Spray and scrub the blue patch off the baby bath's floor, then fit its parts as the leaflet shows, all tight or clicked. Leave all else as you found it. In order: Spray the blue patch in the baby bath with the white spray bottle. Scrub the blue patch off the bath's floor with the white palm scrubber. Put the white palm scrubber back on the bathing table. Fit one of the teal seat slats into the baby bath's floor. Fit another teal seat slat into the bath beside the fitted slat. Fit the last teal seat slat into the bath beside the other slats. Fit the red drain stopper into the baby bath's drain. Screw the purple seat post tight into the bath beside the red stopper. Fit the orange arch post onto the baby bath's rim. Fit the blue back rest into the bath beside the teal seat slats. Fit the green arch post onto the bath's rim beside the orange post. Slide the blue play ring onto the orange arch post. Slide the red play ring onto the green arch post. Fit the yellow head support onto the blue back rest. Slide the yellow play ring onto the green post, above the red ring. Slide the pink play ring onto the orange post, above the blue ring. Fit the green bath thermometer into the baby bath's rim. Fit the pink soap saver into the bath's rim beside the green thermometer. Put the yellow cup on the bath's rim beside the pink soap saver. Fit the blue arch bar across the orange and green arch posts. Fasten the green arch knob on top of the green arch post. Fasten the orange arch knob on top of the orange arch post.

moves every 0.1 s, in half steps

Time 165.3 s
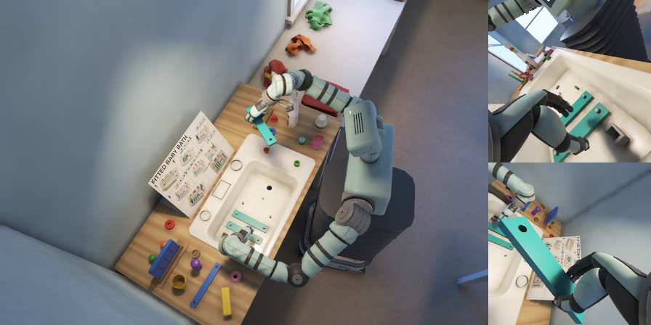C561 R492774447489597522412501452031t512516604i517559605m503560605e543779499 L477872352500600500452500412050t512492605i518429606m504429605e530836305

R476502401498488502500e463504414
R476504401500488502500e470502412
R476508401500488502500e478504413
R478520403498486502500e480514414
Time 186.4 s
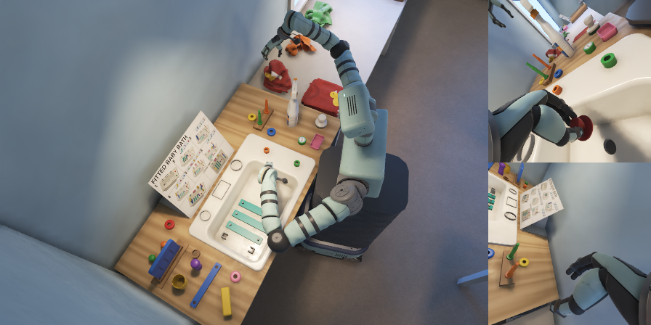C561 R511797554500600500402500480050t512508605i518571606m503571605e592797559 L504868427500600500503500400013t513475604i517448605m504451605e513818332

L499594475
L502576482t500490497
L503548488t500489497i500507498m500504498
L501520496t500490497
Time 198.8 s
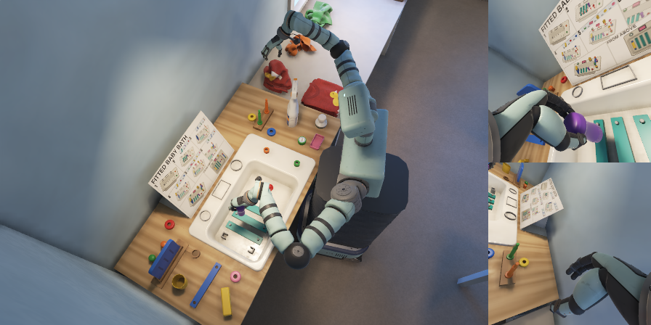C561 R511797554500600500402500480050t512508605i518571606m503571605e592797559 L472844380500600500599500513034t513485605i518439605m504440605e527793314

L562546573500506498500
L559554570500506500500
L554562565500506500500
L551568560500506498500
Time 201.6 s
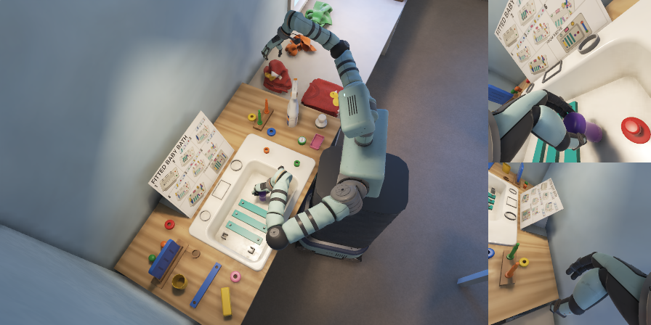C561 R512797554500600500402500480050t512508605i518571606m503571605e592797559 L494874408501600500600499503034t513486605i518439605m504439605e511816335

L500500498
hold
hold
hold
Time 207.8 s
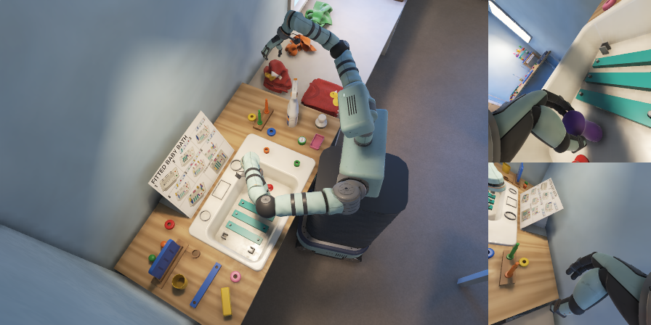C561 R511797554500600500402500480050t512508605i518571606m503571605e592797559 L495877408501600499430501571042t511488604i519434606m504434605e502808364

L503500497500400500500
L501500496502402500500t501501500i499499500
L501502496502402500500t501500500
L500502498500400500500
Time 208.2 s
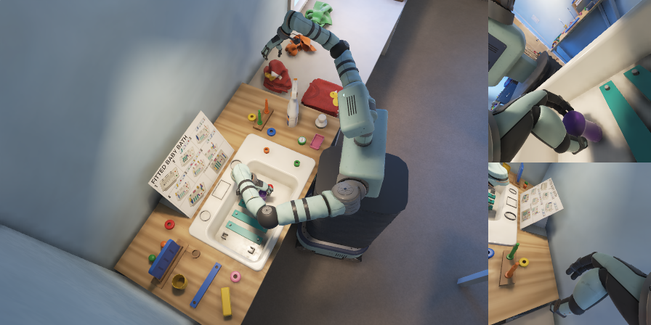C561 R511797554500600500402500480050t512508605i518571606m503571605e592797559 L495876408500600500401500512045t512490604i518432606m504433605e503808354

L502502498500400500500t501499500
L503502497500402500500e524492427
L503502497500402500500
L502502498502400500500
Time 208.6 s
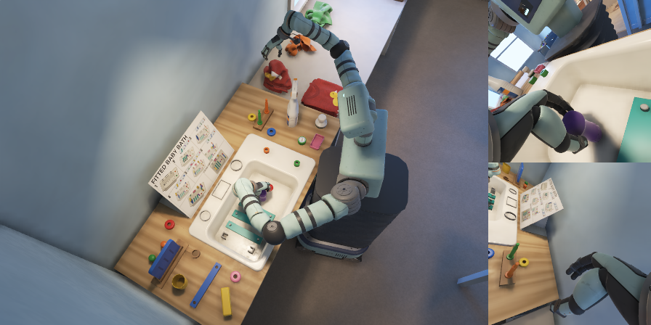C561 R511797554500600500402500480050t512508605i518571606m503571605e592797559 L495876408501600499421500439044t512489604i518432606m504433605e508807338

L502502498502400502500e535478434
L503502497500402502500
L503502497502410500500
L504502499502426500500e514458481
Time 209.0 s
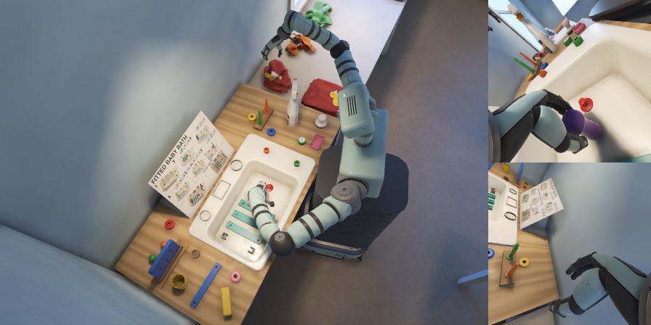C561 R511796554500600500402500480050t512508605i518571606m503571605e592797559 L495877408501600499491499400044t512489604i518432606m504433605e515801326

L504500501500438502500e502446502
L504500501500440500500
L506502501500440498500e509514486
L504502501500436500500e519558469
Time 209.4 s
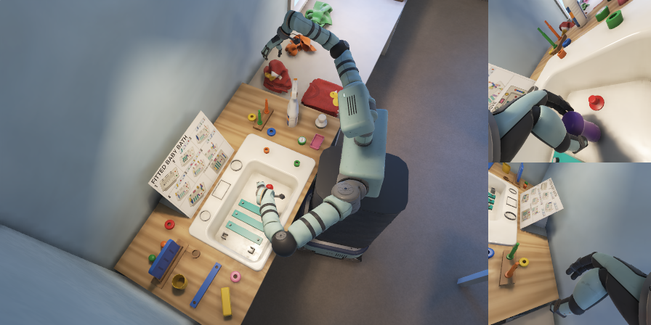C561 R511797554500600500402500480050t512508605i518571606m503571605e592797559 L496877408502600499536498407044t512489604i518432606m504433605e516796325

L501502496500430502500t500497500i500503500m500503500
L499500496502418502500t500495500i500505500m500505500
L498500500502414502500i500505500
L500500502502446502500t500496500i500500499m500499500
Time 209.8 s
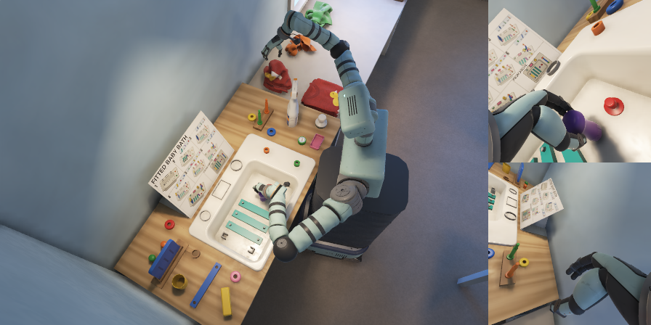C561 R511797554500600500402500480050t512508605i518571606m503571605e592797559 L495876408501600500581499442038t512486604i518435606m504436605e518808323

L502500500500482502500t500501500i500501500m500501500
Lt502492499i500506499m500503499
Lt502483497i500512498m500507498
Lt502478495i499515497m500508498
L500502498
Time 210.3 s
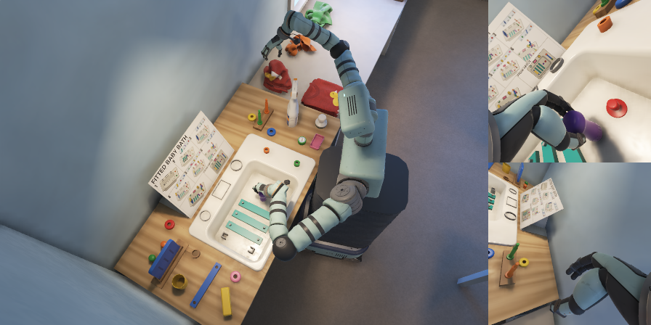C561 R511797554500600500402500480050t512508605i518571606m503571605e592797559 L495876408500600500583500445035t512484604i518436605m503437605e517810324

L502502498500528500500t502479495i499515497m500508498
L502504498500574498500
L502504498500588498500
L502502498502578500500e492444509
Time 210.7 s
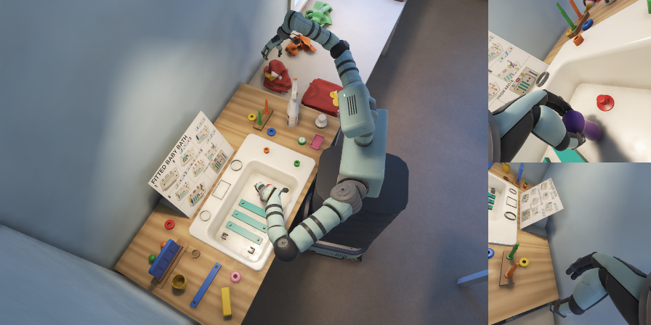C561 R511797554500600500402500480050t512508605i518571606m503571605e592797559 L495877408501600499552498415034t512484604i517437605m503437605e518803322

L502502498502568500500
L500500498500566500500e485468521
L500500498500568502500e492514510
L502502498502574500500
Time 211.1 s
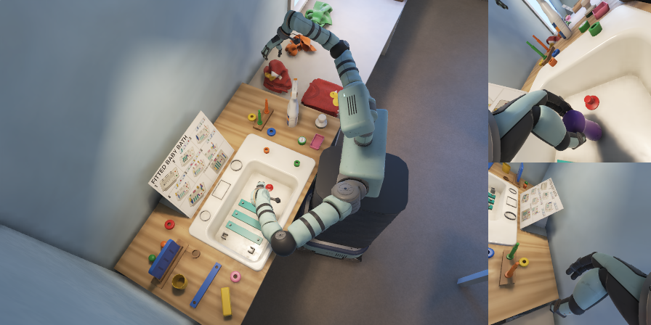C561 R511797554500600500402500480050t512508605i518571606m503571605e592797559 L495877408500600498503498400034t513484604i518437605m503438605e516798325

L502500498502582498500
L502500498502596498500
L504500499502604500500
L504500499502606500500
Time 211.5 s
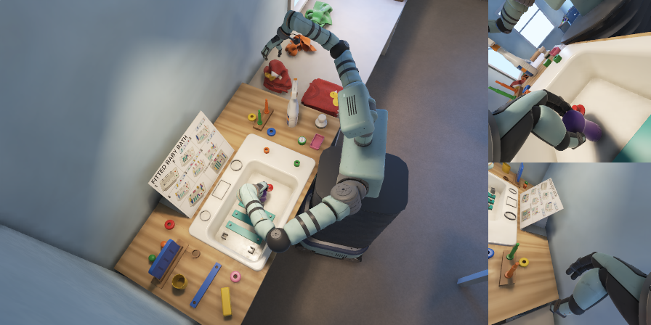C561 R511797554500600500402500480050t512508605i518571606m503571605e592797559 L495877408500600500437500422034t512483604i518437605m503437605e511808333

L504500499502608500500e462510582
L504500499500608500500t500479494
L504498499500608500500
L504498499500608502500
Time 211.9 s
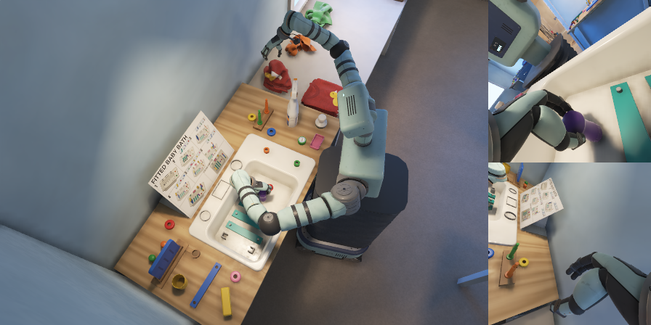C561 R511797554500600500402500480050t512508605i518571606m503571605e593797559 L495877408501600501400501494034t511484604i518437605m503438605e504810350

L502500498500606502500
L502498498498606502500e489488563
L504498499498608502500e492480556
L503498497500608502500
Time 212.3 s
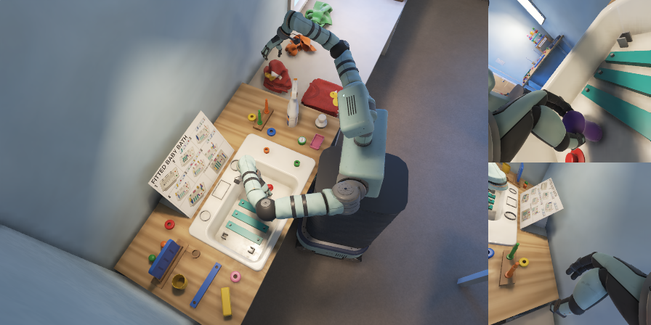C561 R511797554500600500402500480050t512508605i518571606m503571605e593797559 L495877408501600500428500569034t511484604i518437605m503438605e502808363

L503498497500608500500
L503500497500608502500
L503498497500606502500e499502494
L503498497500606502500e501502484
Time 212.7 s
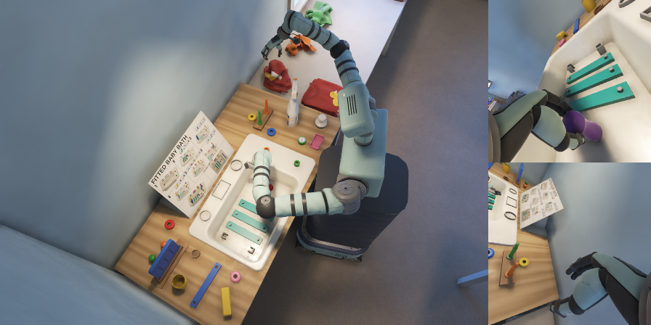C561 R511797554500600500402500480050t512508605i518571606m503571605e593797559 L495877408501600500502500600034t511484604i518437605m503438605e502810364

L503498497500608502500t501488498i500508498m501504499
L503498497502608500500t500499500i500501500m500501500
L503498497502586500500t500501500i500499500m500499500
L501498496499542504500t500501500i500499500m500499500
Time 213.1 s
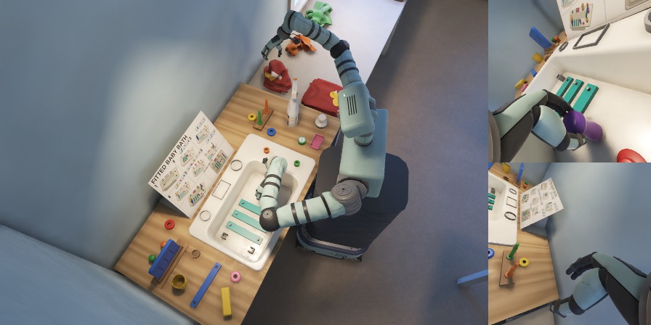C561 R511797554500600500402500480050t512508605i518571606m503571605e593797559 L495877408502600500567499575036t512485604i518436606m503437605e506819353

Lt499501500i500498500m500498500
L502502500t499502500i500497500m500497500
L502502498502500500500t499503500i500497500m500496500
Lt500503500
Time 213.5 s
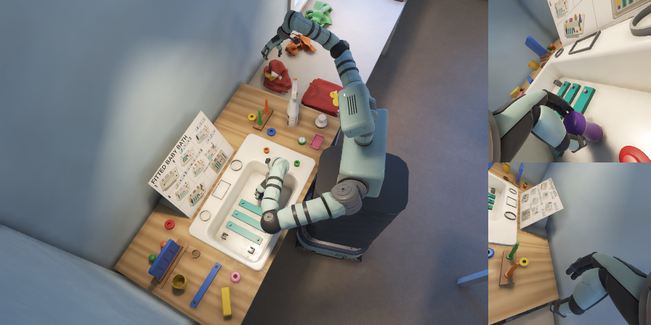C561 R511797554500600500402500480050t512508605i518571606m503571605e592797559 L495876408500600499574500567042t511488604i518433606m503434605e506820352

Lt501502500
Lt501500500
L502502498500494500500
L502502500500460498500t501499500
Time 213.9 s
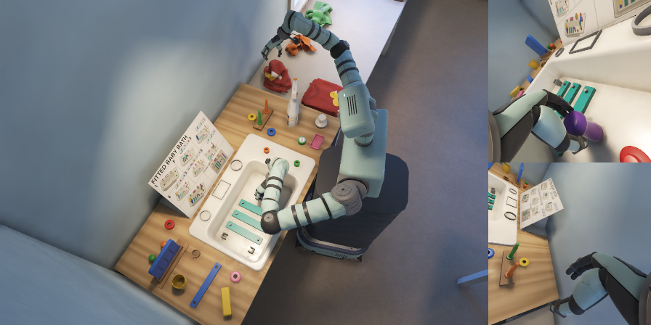C561 R511797554500600500402500480050t512508605i518571606m503571605e592797559 L495876408500600500573500568045t512489604i518432606m503432605e506820352

L500502500500422500500
L500502498500402500500t501500500
L502500498500398500500
L502500498500398500500
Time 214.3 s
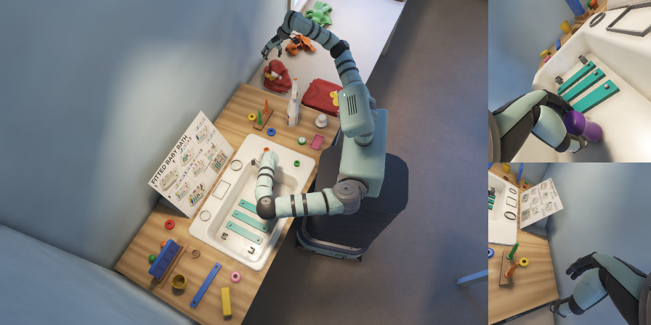C561 R511797554500600500402500480050t512508605i518571606m503571605e592797559 L495877408500600500513500599044t512489604i518432606m503432605e502808364

L500502498500398500500
L500502498500400500500e499492506
L501502496500400500500
L501502496500400500500
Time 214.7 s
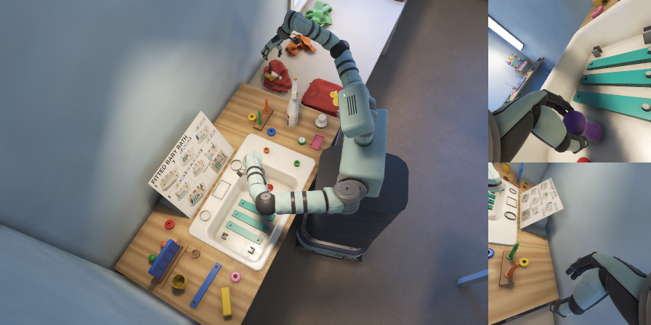C561 R511797554500600500402500480050t512508605i518571606m503571605e592797559 L495877408500600500438500579044t513489604i518432606m503432605e502805365

L500502498500400500500
L502502498500400500500
L503502497502400500500
L501502496502398500500
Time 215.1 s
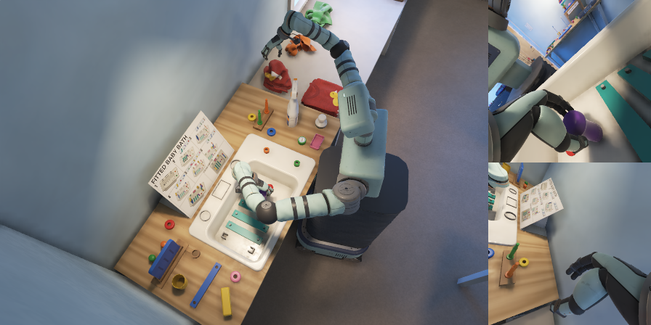C561 R511797554500600500402500480050t512508605i518571606m503571605e593797559 L495877408500600499401500512044t513489604i518432606m503432605e503806355

L501500496502398500500e517494430
L503502497500400500500
L503502497500400500500
L503502497502400500500e532482429
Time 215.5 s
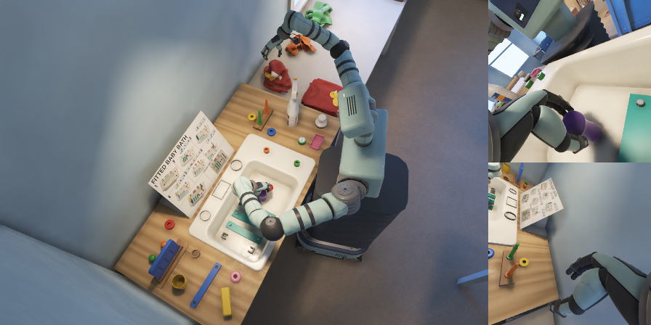C561 R511797554500600500402500480050t512508605i518571606m503571605e593797559 L495877408501600499422500437044t513489604i518432606m503432605e508804339

L503502497502400500500t500498500i500502500m500502500
L503502497502400502500t500495500i500505500m500505500
L505504497500406502500i500505500e520446472
L506500499502440500500t500495500i500502500m500505500
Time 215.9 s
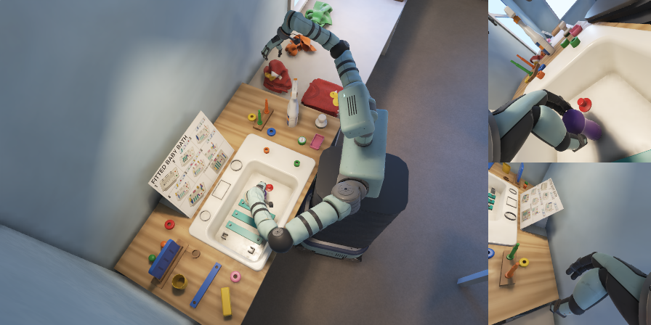C561 R511797554500600500402500480050t512508605i518571606m503571605e592797559 L495877408501600499479499402040t513487604i518434606m503435605e514796329

L504498501502480500500t500496500i499500500m500501500
Lt501497500i499503500m500501500
Lt501489498i499509499m501504499
Lt502481496i500514497m501507498
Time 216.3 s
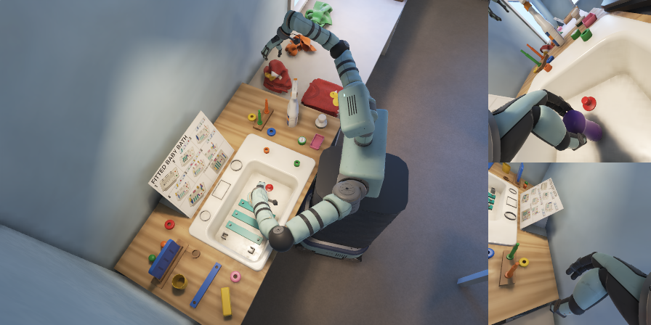C561 R511797554500600500402500480050t512508605i518571606m503571605e592797559 L495877408501600500497500400036t513485605i517436606m503437606e514793329

Lt502478494i500515496
L504500499t502477494i500516496m500509497
L506500499m500508498
hold
hold
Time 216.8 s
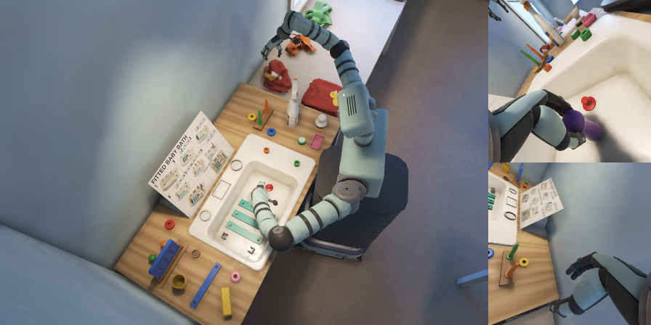C561 R511797554500600500402500480050t512508605i518571606m503571605e593797559 L495877408501600500497500400033t512484604i518437605m503438605e514793329

L504500499500542500500
L504500499500586500500
L504498499502602500500e476544538
L504498499502604500500
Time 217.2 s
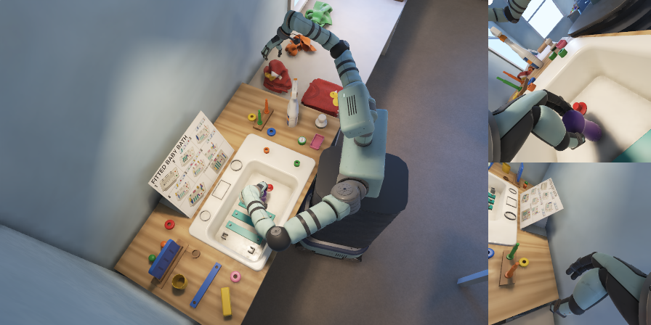C561 R511797554500600500402500480050t512508605i518571606m503571605e593797559 L495877408500600500448500415033t511484604i518437605m503438605e511802332

L504498499500604500500e464518574
L506498499500602500500
L506498499500604500500t505478494
L504498499500604502500e476500583
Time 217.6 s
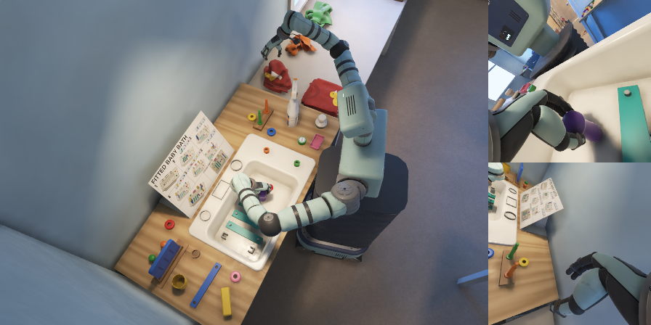C561 R511797554500600500402500480050t512508605i518571606m503571605e593797559 L495877408501600501403501478034t511485604i518438605m503439605e505806348

L504498499500602502500
L503498497498602502500
L503498497498604502500
L503498497500602502500
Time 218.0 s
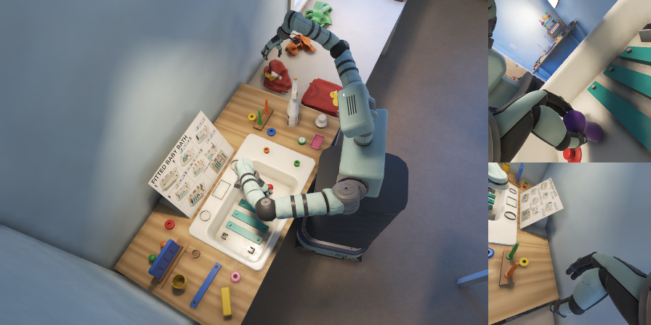C561 R511797554500600500402500480050t512508605i518571606m503571605e593797559 L495877409501600500416501554033t514485605i518438605m503440605e502806362

L503498497500602502500
L501498496500602502500t501476493i499513497m500505498
L501496496500604502500
L501496496500604502500
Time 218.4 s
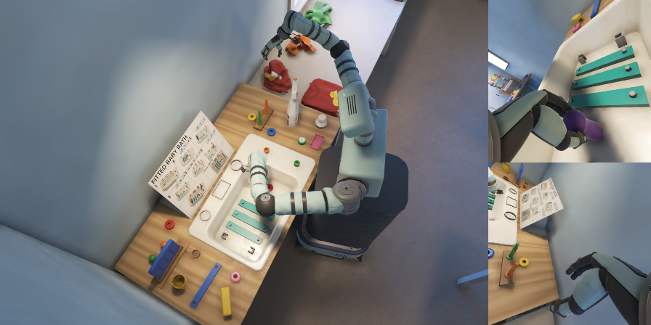C561 R511797554500600500402500480050t512508605i518571606m503571605e593797559 L496877408501600500469500595033t515484604i518438605m503440605e502808366

L500498498500602502500t500477494i499514497
L500498498502602502500t500483496i500511498m500504499
L500496498502600500500t500495499i500504499m500502499
L500496498500592500500t501501500i501500500m501500500
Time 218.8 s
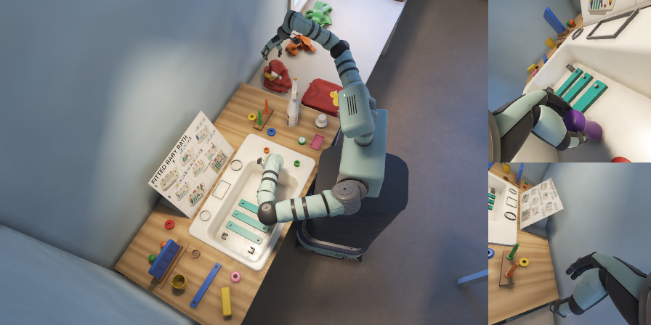C561 R511797554500600500402500480050t512508605i518571606m503571605e593797559 L495877408501600500555499584034t514484604i518436606m503438605e504815357

L500498498500556502500t501502500i500499500m500499500
L502498498500518502500t501502500i500499500m500499500
Lt500502500i500498500m500498500
Lt500504500i500496500m500495500
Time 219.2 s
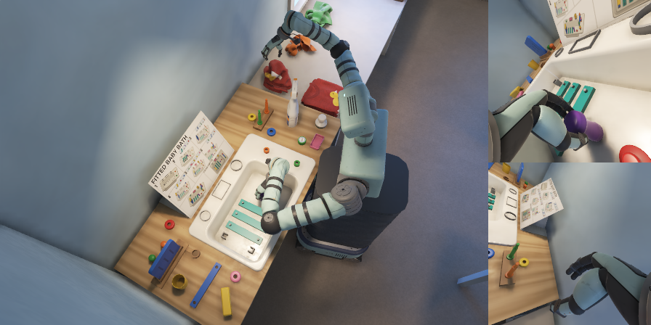C561 R511796554500600500402500480050t512508605i518571606m503571605e592797559 L495877408500600499574500567039t515487604i518434606m503437606e506821352

Lt499503500i500496500m501495500
L501502496502500500500t498502500i500498500
L501502496502478500500t498500500i500501500m500499500
L502504498500436500500
